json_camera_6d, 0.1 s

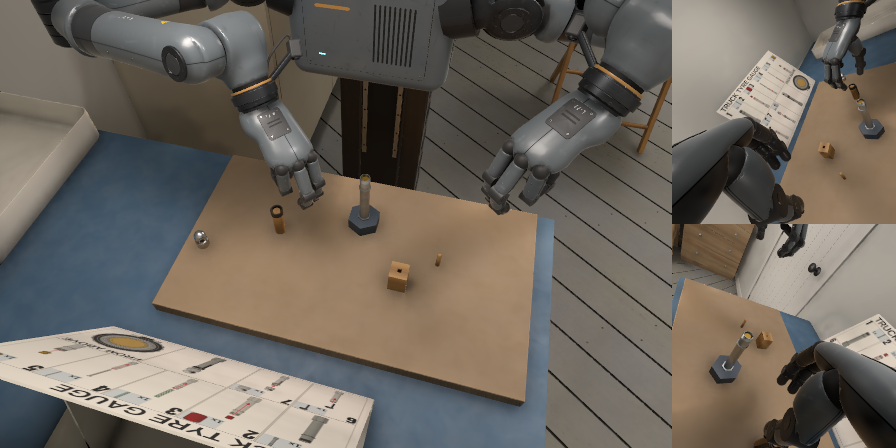R -58 -63 767, 4 59 80, 55 66 -51, 45, tips 16 16 124, 26 78 125, 6 77 125, -13 40 66. L 227 -45 627, -1 60 80, 85 -41 32, 44, tips 17 -16 124, 26 -77 125, 6 -77 125, -13 -40 67. Camera 726, -3 -58 -81
{"right": {"position": [-0.058, -0.063, 0.767], "rotation": [0.837, -0.459, 0.298, 0.546, 0.661, -0.515], "gripper": 0.045, "thumb": [0.016, 0.016, 0.124], "index": [0.026, 0.078, 0.125], "middle": [0.006, 0.077, 0.125], "ring": [-0.013, 0.040, 0.066]}, "left": {"position": [0.227, -0.045, 0.627], "rotation": [-0.521, -0.685, 0.509, 0.853, -0.410, 0.322], "gripper": 0.044, "thumb": [0.017, -0.016, 0.124], "index": [0.026, -0.077, 0.125], "middle": [0.006, -0.077, 0.125], "ring": [-0.013, -0.040, 0.067]}}

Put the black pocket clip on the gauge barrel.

{"right": {"position": [-0.088, -0.046, 0.784], "rotation": [0.832, -0.465, 0.303, 0.553, 0.657, -0.512], "gripper": 0.044, "thumb": [0.017, 0.016, 0.124], "index": [0.026, 0.078, 0.125], "middle": [0.006, 0.077, 0.125], "ring": [-0.013, 0.041, 0.066]}, "left": {"position": [0.227, -0.045, 0.627], "rotation": [-0.522, -0.685, 0.509, 0.853, -0.411, 0.322], "gripper": 0.045, "thumb": [0.017, -0.016, 0.124], "index": [0.026, -0.077, 0.125], "middle": [0.006, -0.077, 0.125], "ring": [-0.013, -0.040, 0.066]}}
